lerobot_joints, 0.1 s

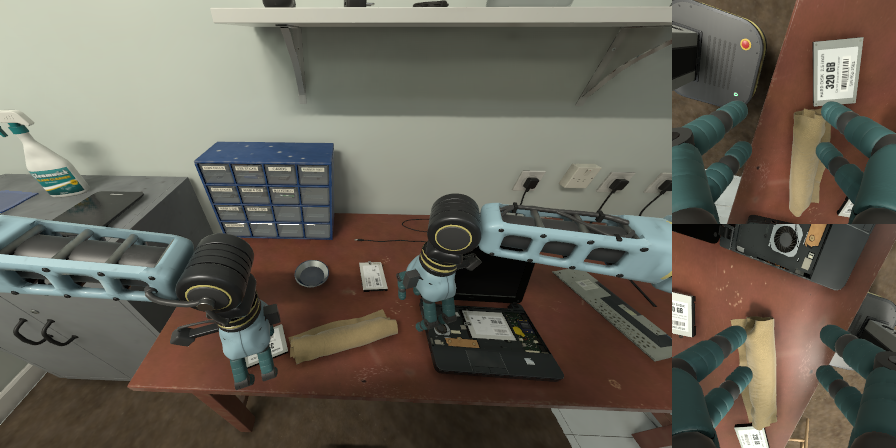R joints 106 51 -105 121 97 -83 -129, 398 -164 151, 1 -1 -100, -96 -29 0, 54, tips 19 -36 131, 19 35 131, -19 35 131, -19 -35 131. L joints 118 50 -113 140 -80 76 102, 306 137 151, 1 0 -100, 95 30 1, 54, tips 19 36 131, 19 -35 131, -19 -35 131, -19 35 131. Torso joints 617. Base. Camera 137 2 581, 77 1 -63, 2 -100 0
{"right_j1.pos": 106.5, "right_j2.pos": 51.4, "right_j3.pos": -105.1, "right_j4.pos": 121.3, "right_j5.pos": 97.2, "right_j6.pos": -83.1, "right_j7.pos": -129.0, "right_grip.pos": 49, "right_thumb_x.pos": 18.6, "right_thumb_y.pos": -35.6, "right_thumb_z.pos": 131.0, "right_index_x.pos": 18.6, "right_index_y.pos": 34.9, "right_index_z.pos": 131.3, "right_middle_x.pos": -18.6, "right_middle_y.pos": 35.0, "right_middle_z.pos": 131.4, "right_ring_x.pos": -18.6, "right_ring_y.pos": -34.7, "right_ring_z.pos": 130.8, "left_j1.pos": 117.5, "left_j2.pos": 50.2, "left_j3.pos": -112.7, "left_j4.pos": 139.8, "left_j5.pos": -79.8, "left_j6.pos": 76.3, "left_j7.pos": 102.3, "left_grip.pos": 49, "left_thumb_x.pos": 18.7, "left_thumb_y.pos": 35.6, "left_thumb_z.pos": 131.0, "left_index_x.pos": 18.6, "left_index_y.pos": -35.1, "left_index_z.pos": 131.3, "left_middle_x.pos": -18.6, "left_middle_y.pos": -34.8, "left_middle_z.pos": 131.3, "left_ring_x.pos": -18.6, "left_ring_y.pos": 35.0, "left_ring_z.pos": 130.8, "t1.pos": 616.6, "forward.pos": 0.0, "left.pos": 0.0, "turn_left.pos": 0.0}

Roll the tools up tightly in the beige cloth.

{"right_j1.pos": 102.9, "right_j2.pos": 44.8, "right_j3.pos": -108.8, "right_j4.pos": 118.0, "right_j5.pos": 91.8, "right_j6.pos": -76.5, "right_j7.pos": -125.4, "right_grip.pos": 55, "right_thumb_x.pos": 18.6, "right_thumb_y.pos": -38.9, "right_thumb_z.pos": 131.0, "right_index_x.pos": 18.6, "right_index_y.pos": 38.9, "right_index_z.pos": 131.2, "right_middle_x.pos": -18.6, "right_middle_y.pos": 38.9, "right_middle_z.pos": 131.3, "right_ring_x.pos": -18.6, "right_ring_y.pos": -39.5, "right_ring_z.pos": 130.7, "left_j1.pos": 111.6, "left_j2.pos": 39.7, "left_j3.pos": -115.2, "left_j4.pos": 131.5, "left_j5.pos": -85.9, "left_j6.pos": 71.4, "left_j7.pos": 105.0, "left_grip.pos": 55, "left_thumb_x.pos": 18.7, "left_thumb_y.pos": 38.9, "left_thumb_z.pos": 130.9, "left_index_x.pos": 18.6, "left_index_y.pos": -39.1, "left_index_z.pos": 131.2, "left_middle_x.pos": -18.6, "left_middle_y.pos": -38.8, "left_middle_z.pos": 131.2, "left_ring_x.pos": -18.6, "left_ring_y.pos": 39.3, "left_ring_z.pos": 130.7, "t1.pos": 616.2, "forward.pos": -0.2, "left.pos": 0.1, "turn_left.pos": 0.0}
